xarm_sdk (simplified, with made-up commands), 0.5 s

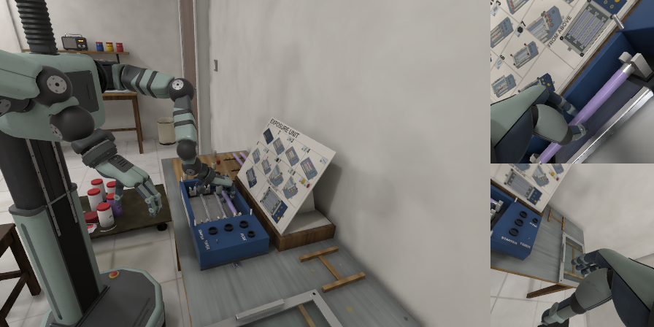R 443 -251 1058, 0 0 -100, 100 1 0, 81, tips 13 -8 104, 18 87 105, 3 87 105, -11 87 102. L 555 140 843, 18 9 -98, -85 -50 -20, 7, tips 13 -24 104, 13 -51 106, 5 -38 53, -8 -36 47. Base. Camera 741 -670 1376, -14 90 -42, 98 17 4
right.set_servo_cartesian([442.5, -250.8, 1058.3, 179.8, -0.2, 90.3])
right.set_gripper_position(850)
right.move_thumb(13.1, -8.1, 103.9)
right.move_index(17.7, 86.6, 105.1)
right.move_middle(3.1, 86.8, 105.3)
right.move_ring(-10.7, 86.7, 102.4)
left.set_servo_cartesian([555.0, 140.5, 843.4, -168.7, -0.8, -59.7])
left.set_gripper_position(79)
left.move_thumb(12.8, -24.1, 104.2)
left.move_index(13.1, -50.7, 105.7)
left.move_middle(5.3, -37.7, 52.7)
left.move_ring(-8.2, -35.6, 46.8)
base.move(0.0, 0.0, 0.0)

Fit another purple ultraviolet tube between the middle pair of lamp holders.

right.move_thumb(13.0, -8.2, 103.9)
right.move_index(17.7, 86.7, 105.4)
right.move_middle(3.1, 87.8, 105.3)
right.move_ring(-10.7, 86.6, 102.3)
left.set_servo_cartesian([555.4, 140.8, 851.9, -168.7, -0.8, -59.7])
left.set_gripper_position(219)
left.move_thumb(12.7, -15.4, 104.2)
left.move_index(12.1, -61.2, 104.7)
left.move_middle(5.3, -36.7, 58.8)
left.move_ring(-8.2, -34.6, 51.8)
base.move(-0.1, 0.1, 0.0)
